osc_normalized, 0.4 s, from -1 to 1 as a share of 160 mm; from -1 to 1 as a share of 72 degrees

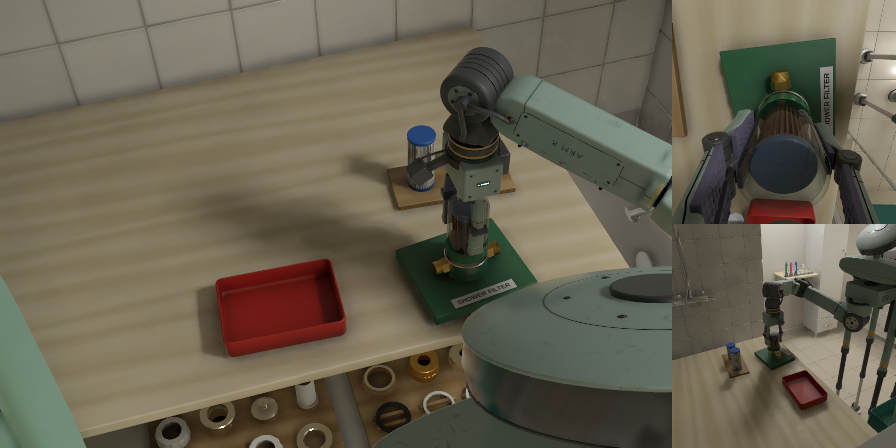R 658 -115 102, 0 1 -100, -100 6 0, 55. Camera -120 273 1021, 67 -17 -72, -31 -95 -6

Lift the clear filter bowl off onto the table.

[0.001, 0.004, 0.008, 0.003, -0.003, 0.620, 0.23]
